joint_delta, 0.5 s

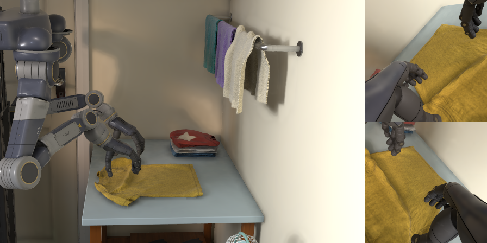R joints -80 -27 30 126 -14 -68 41, 328 -67 74, 9 2 -100, 95 28 9, 68, tips 15 5 124, 21 88 125, 4 88 126, -13 88 122, -27 90 108. L joints 19 -27 -25 126 1 -60 -18, 349 113 75, 10 -2 -100, -95 30 -10, 75, tips 15 -2 124, 21 -92 125, 4 -92 125, -13 -92 121, -27 -91 109. Torso joints 591. Base. Camera 312 -1672 740, 13 95 -29, 99 -12 5

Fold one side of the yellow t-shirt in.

R482540542423544507463499t500500500i500500500m500499500l500500500 L509550480418485492530500t500500500i500500500m500500500r500500500l499497499 B500500500
